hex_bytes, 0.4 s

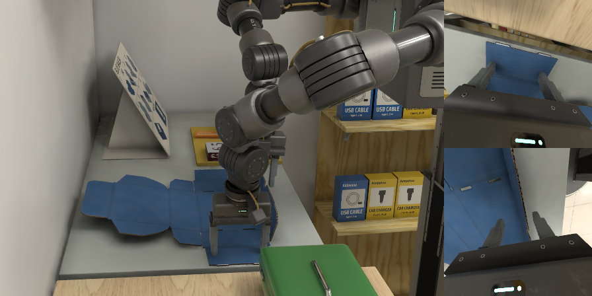R 89 574 1393, -6 100 -1, 99 6 10, 59. L 41 619 1146, -2 99 17, -99 0 -10, 90. Camera 1515, 0 33 94, 100 -1 0

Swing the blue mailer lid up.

8E053C5F08026EA8A918C7FE8038048008008002F3
